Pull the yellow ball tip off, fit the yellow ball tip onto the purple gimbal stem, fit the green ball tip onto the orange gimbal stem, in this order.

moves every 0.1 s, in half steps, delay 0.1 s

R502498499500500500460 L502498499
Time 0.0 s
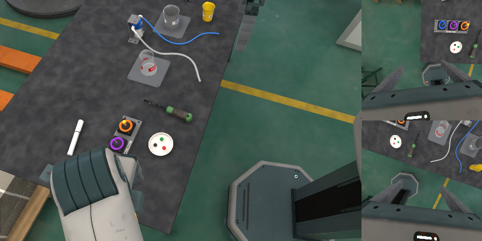C563 R541624381500600500515500599128e588570450 L474641267500600500515500599128e515575193

R486506492500506500460
R461520483501516502460
R427538470501530502460
R394556459501546502460
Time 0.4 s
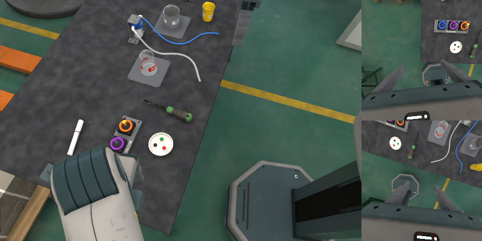C563 R535627378500600500524500597043e584570448 L474641268500600500515500599128e515575193

R372568450500562504486e397510443 L501500497
R362576446500574504500e392512436
R357580445498582507500
R357580445499588509500
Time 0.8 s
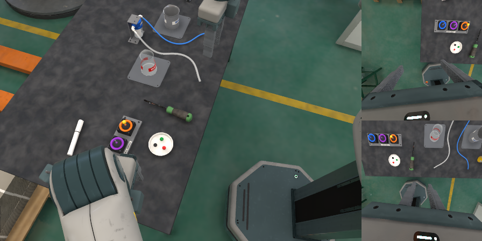C563 R513639370499600500558500581040e568572439 L474641267500600500515500599128e515575193

R357582445499592509500
R357586445497594510500
R357588445497594510500e401540409
R359590445497592510500e406546405
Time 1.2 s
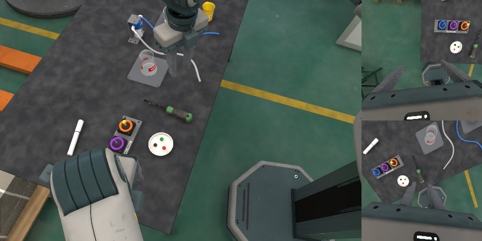C563 R491652362496600501590503544040e552577427 L474641267500600500515500599128e515575193

R360592446495588508500e411548401
R362594448495584508500
R365598449495576508500
R368602452497566508500
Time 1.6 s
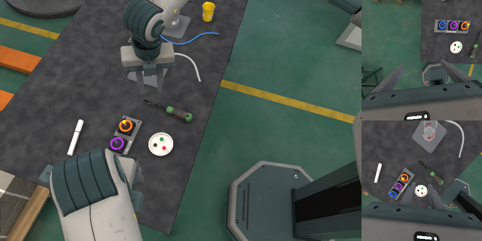C563 R473665355494600501600506506040e539585412 L474641267500600500515500599128e515575193

R380604456498548507500
R395604461
R420596470
R445584480
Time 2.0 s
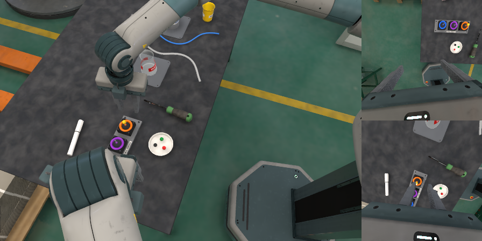C563 R455681348493600501599507486040e530596395 L474641267500600500515500599128e515575193

R468562489500502504500
R485536495
hold
hold
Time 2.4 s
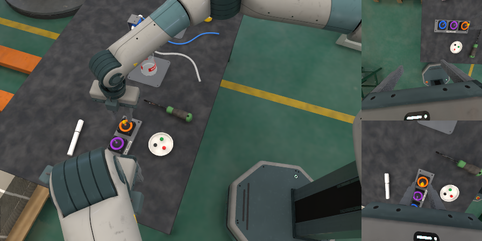C563 R451689347492600501599508485040e528602390 L474641267500600500515500599128e515575193

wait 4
R504496500
hold
hold
hold
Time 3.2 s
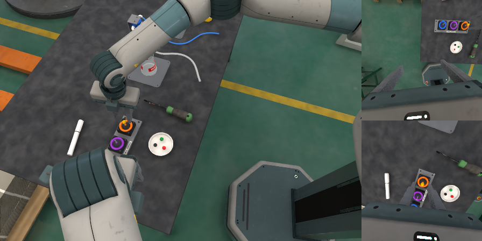C563 R451689347492600501598509485040e528602390 L474641267500600500515500599128e515575193

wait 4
R504514500500500500488
R504530499
R504538499
R502534499
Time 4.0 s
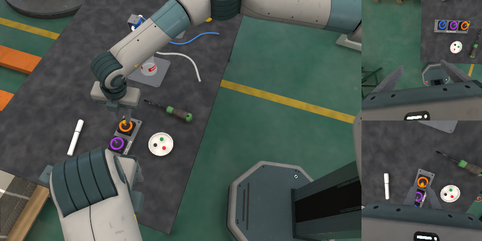C563 R451692346492600501599508485028e528604389 L474641267500600500515500599128e515575193

R503524501
R504516500
R504508500
hold
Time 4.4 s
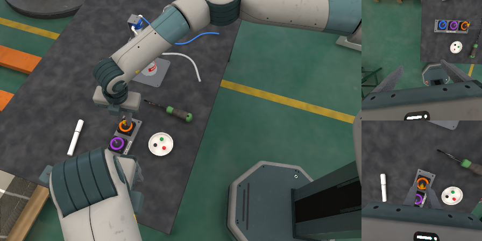C563 R451696346492600501599508485028e528606389 L474641267500600500515500599128e515575193

R503500501
hold
hold
R503498501500500500472
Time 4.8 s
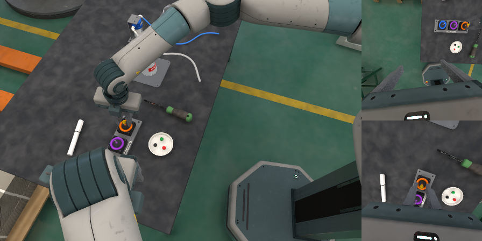C563 R451696346492600501599508485028e528606389 L474641267500600500515500599128e515575193

hold
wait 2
R504494500
R504486500
R504476500
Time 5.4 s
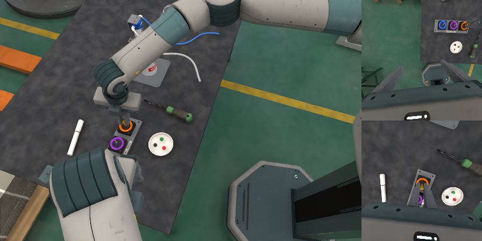C563 R451696346492600502599508485013e528606389 L474641267500600500515500599128e515575193

R504464500
R504456499
R503454497
R498470484
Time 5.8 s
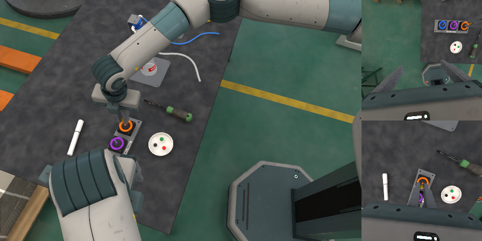C563 R452690346492600502598509485013e528603390 L474641267500600500515500599128e515575193

R488478462
R478488438
R471496419
R473506418501500502500
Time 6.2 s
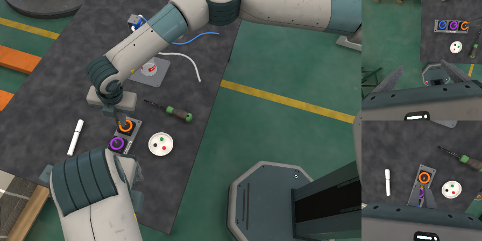C563 R449689339492600501599508485013e526603382 L474641267500600500515500599128e515575193

R478514431
R487522456
R495524476
R501520491
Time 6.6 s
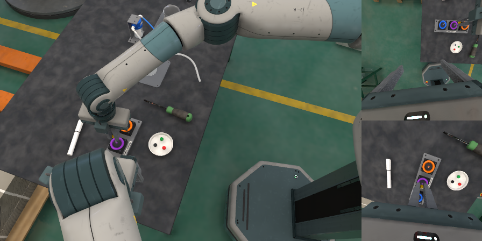C563 R445692329492600502598509485013e524605371 L474641267500600500515500599128e515575193

R502512499
hold
hold
hold
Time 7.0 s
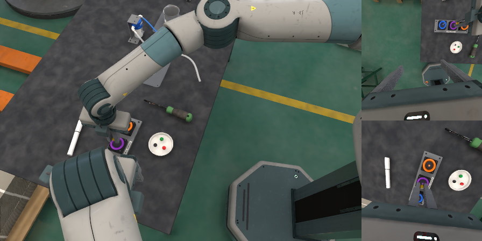C563 R445693329491600502598509485013e524607370 L474641267500600500515500599128e515575193

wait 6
R505496502
hold
hold
R503498503
R503498503
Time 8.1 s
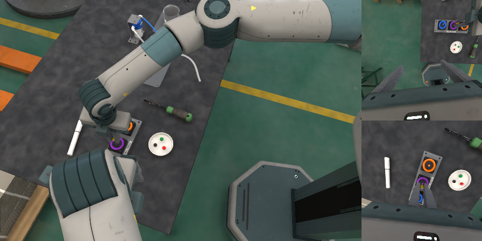C563 R445693329491600502598509485013e524606371 L474641267500600500515500599128e515575193

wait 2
R504500500
R504502500
R504504500
R503506501
R503508503
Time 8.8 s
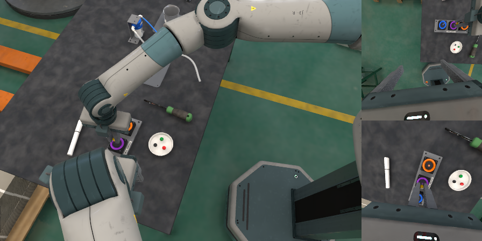C563 R445694329491600502598509485013e524607371 L474641267500600500515500599128e515575193

R503508503
hold
hold
hold
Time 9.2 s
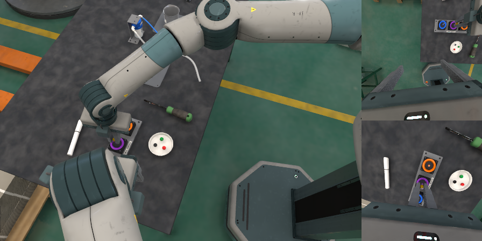C563 R445695329491600502598509485013e524607370 L474641267500600500515500599128e515575193

R504506500500494500500
R504508500500488500500
R504510500500476500500
R504512500500468500500
R505512502500460500500
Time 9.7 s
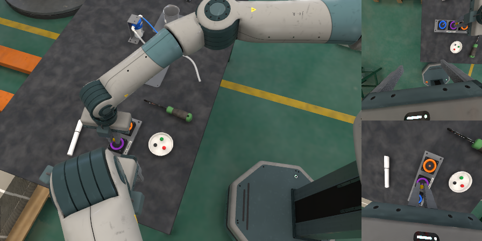C563 R445695329491600501599509492013e524608371 L474641267500600500515500599128e515575193

R505512502500456500500
R505512502499452498500
R505512502499452498500
R505512502499454498500
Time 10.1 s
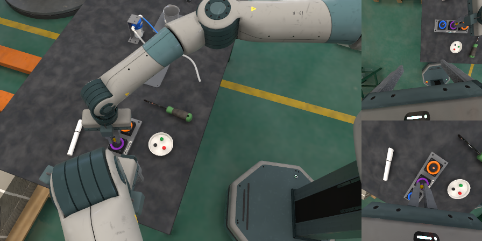C563 R445695329491600499598509515013e524608372 L474641267500600500515500599128e515575193

R504514500500458500500
R505512502500470500500
hold
R505506502
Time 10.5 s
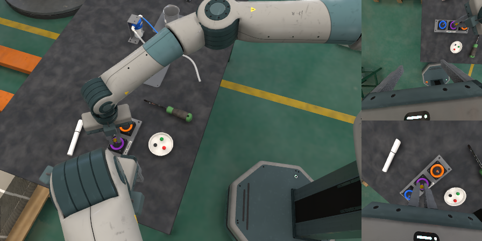C563 R445696329491600497593509534013e524609372 L474641267500600500515500599128e515575193

hold
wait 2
R505500502
R505494502
hold
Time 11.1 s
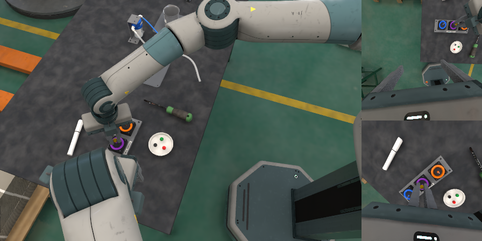C563 R445696329491600497593509536013e524609373 L474641267500600500515500599128e515575193

R505492502
hold
hold
R505492502500500500517
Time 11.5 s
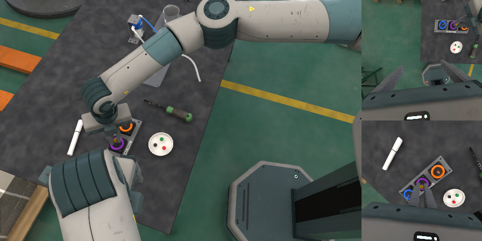C563 R445696329492600497593509536013e524609373 L473641267500600500515500599128e515575193

hold
hold
hold
R510488503500500500504
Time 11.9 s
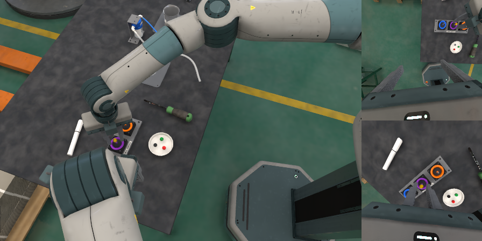C563 R446695330492600497593509536030e524609373 L474641267500600500515500599128e515575193

R524464506
R553452516501496497500
R591456530502492495500
R625480540503486492466e529466609
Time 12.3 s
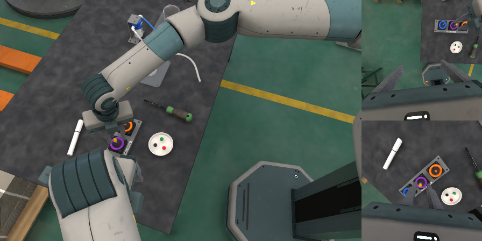C563 R449691330492600497593509537034e526604381 L474641267500600500515500599128e515575193

R642508547505484490500
R641534545504482488500
R628552539502484489500
R603562529502488489500
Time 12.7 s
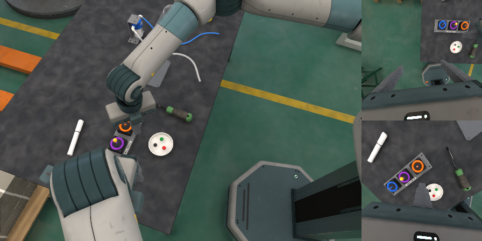C563 R469692337496600499589504545000e531602398 L474641267500600500515500599128e515575193

R574566521502492493500
R545554513
R526536507
hold
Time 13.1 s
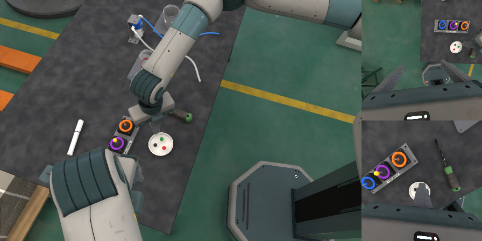C563 R480702340499600500587501548000e534606402 L474641267500600500515500599128e515575193

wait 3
R503498501
hold
hold
R500498500
hold
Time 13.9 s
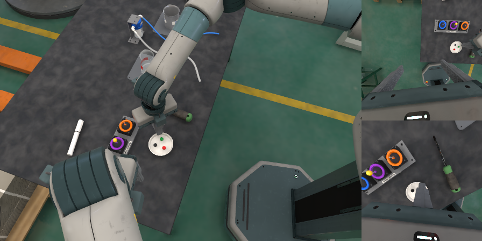C563 R481703341500600500587500549000e534607402 L474641267500600500515500599128e515575193

hold
hold
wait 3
R506506483
R509516467
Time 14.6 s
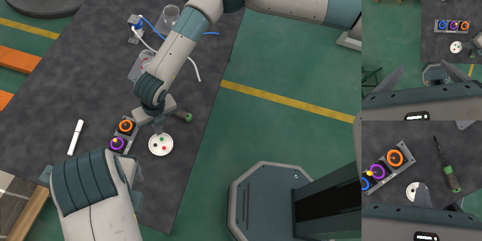C563 R481703340500600500587500549000e534607402 L474641267500600500515500599128e515575193

R509520467
R507518478
R503510492500500500500
R504504499
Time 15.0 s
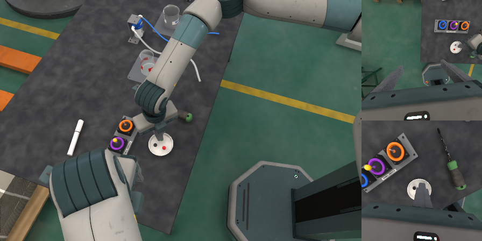C563 R482706336500600500587500549000e532609399 L474641267500600500515500599128e515575193

R508500499
R516500498
R525500497
R532500499
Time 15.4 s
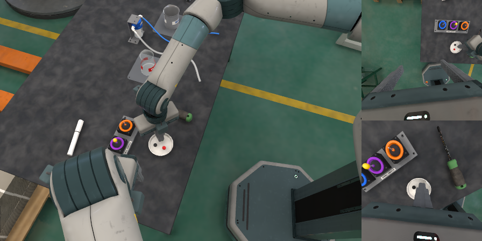C563 R483706336500600500587500549000e533609399 L474641267500600500515500599128e515575193

R534500500
R534500500
R528500500
R521500498
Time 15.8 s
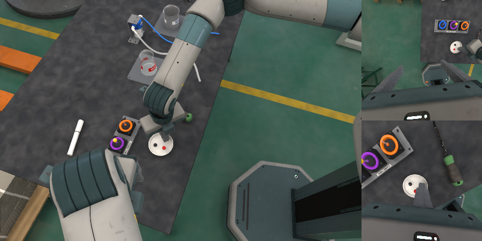C563 R488706335500600500587500549000e534608402 L474641267500600500515500599128e515575193

hold
hold
R504498500
R503494501
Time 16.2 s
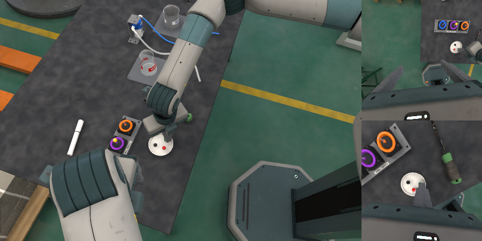C563 R489706335500600500587500549000e534608402 L474641267500600500515500599128e515575193

R503488501
R503480501498494501518
R500480500494472507500
R497482499490442512500e512488525
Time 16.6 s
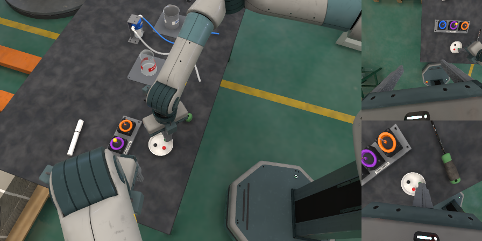C563 R489704335499600499586501552018e534607403 L474641267500600500515500599128e515575193

R496486500487414522500
R491488499487398528500
R493490498489390532500
R491490499492388535500
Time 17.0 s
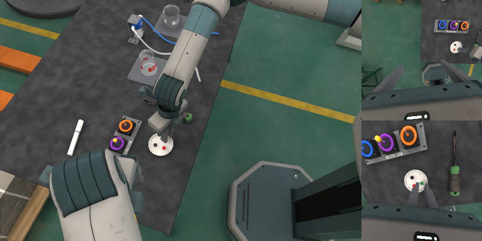C563 R487702335488599488544516588018e538606410 L474641267500600500515500599128e515575193

R493492498496386540500
R492494497497386544500e530498544
R494496496501388549500
R497496497504392550500
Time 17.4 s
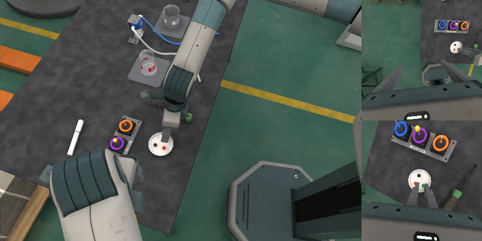C563 R486702334478595478490521597018e543606417 L474641267500600500515500599128e515576193

R499498498506402549500
R501500497507414547500
R503502497509430540500
R503502497508444533500
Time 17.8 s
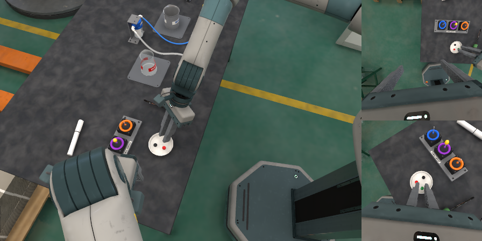C563 R486702334468589467441509581018e547606423 L474641267500600500515500599128e515576193

R503500497507464523500
hold
hold
hold
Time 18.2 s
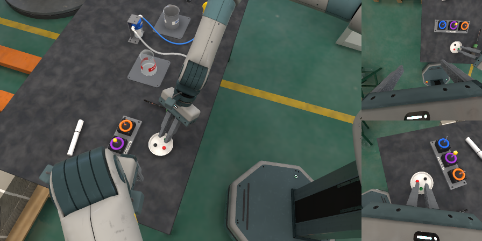C563 R486702334465587465429500570018e548606424 L474641267500600500515500599128e515576193

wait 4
R502506499
R502512499
R502518499
R502522499
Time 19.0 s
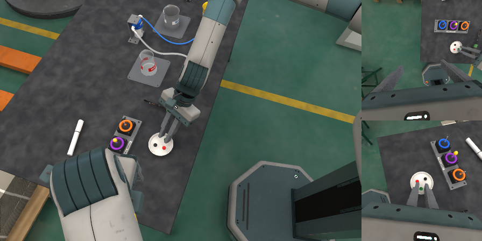C563 R486703334465587465429500570018e548608424 L474641267500600500515500599128e515576193

R503520501
R503516501
R503510501
R502508499
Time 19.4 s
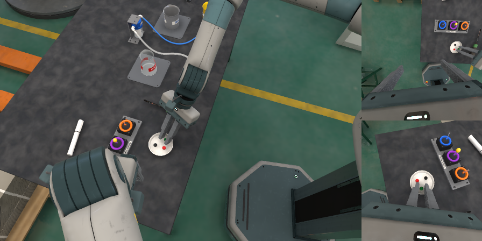C563 R486707334465587465429500570018e548610424 L474641267500600500515500599128e515576193

hold
hold
hold
hold
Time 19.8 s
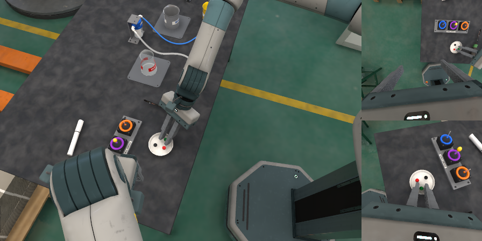C563 R486708334465587465429500570018e548610423 L474641267500600500515500599128e515576193

R503498501498500501482
hold
hold
hold
R500482500
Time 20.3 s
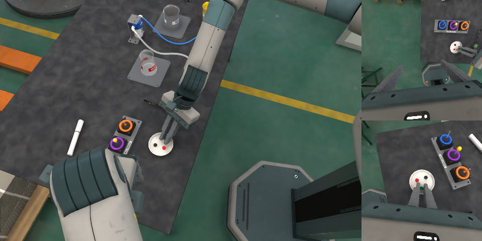C563 R486708334465586464429500570013e549610424 L474641267500600500515500599128e515576193

R494452502502502499500e493460498
R473416508501514497500e490442497
R444390517503530497500e483426489
R411390530503550497500e473434474
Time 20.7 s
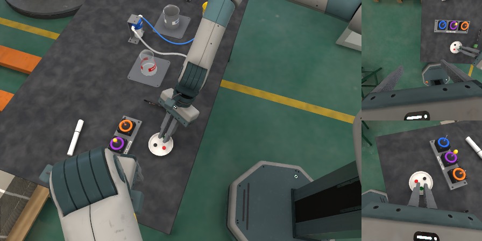C563 R483700335464587465431500573013e548604424 L474641267500600500515500599128e515575193

R378406540501564497500
R360436547500568500500
R358466548499562503500
R375496543500548504500
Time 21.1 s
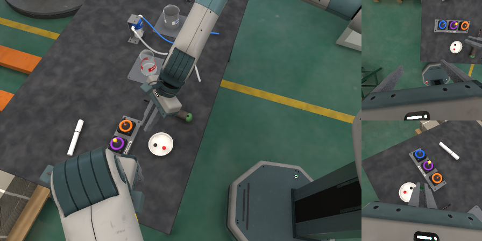C563 R465687340457587478457501590013e542598418 L474641267500600500515500599128e515576193

R406522534
R439532521501516504500
R468532512
R489522504501502502500
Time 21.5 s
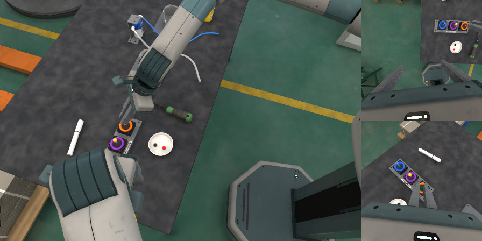C563 R450690345453587486473501596013e539601412 L474641267500600500515500599128e515576193

hold
hold
hold
R503500501
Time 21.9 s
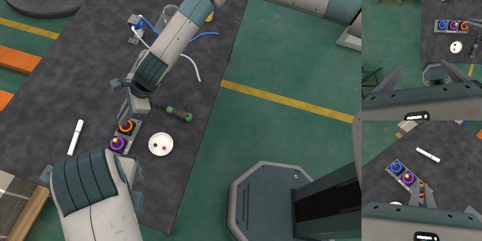C563 R449692346452587486473500596013e539603412 L474641267500600500515500599128e516576193

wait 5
R503500501
R503502501
R503504501
R503506501
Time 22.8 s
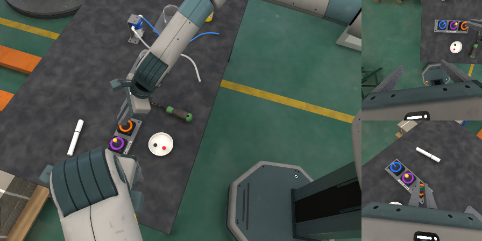C563 R449692346452587486473500596013e539603412 L474641267500600500515500599128e516576193

R504508500
R504508500
R503506501
hold
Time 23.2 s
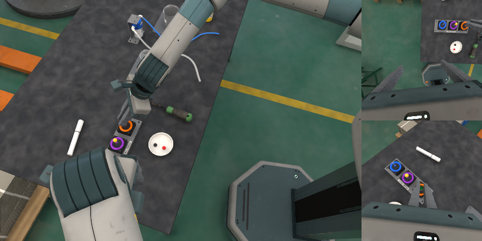C563 R449693346452587486473500596013e539604412 L474641267500600500515500599128e515576193

R503504501
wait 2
R503506501500506500500
R503508501500514500500
R503510501500524500500
R501512504500532500500
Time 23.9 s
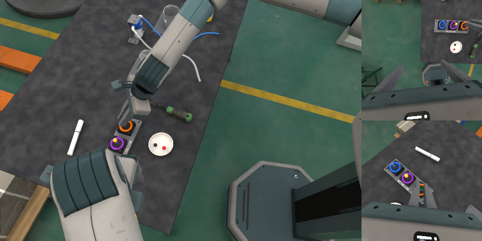C563 R449693346450586490481500598013e538604411 L474641267500600500515500599128e515576193

R501512504499540498500
R501512504499544498500
R503512503499546498500
R503514503499548498500
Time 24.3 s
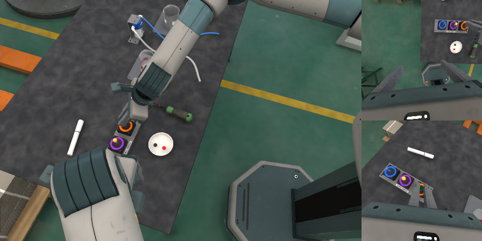C563 R449694346450586500500500600013e536605407 L474641267500600500515500599128e515576193

R503514503499546498500
R503514503499542498500
R503512503500530500500
hold
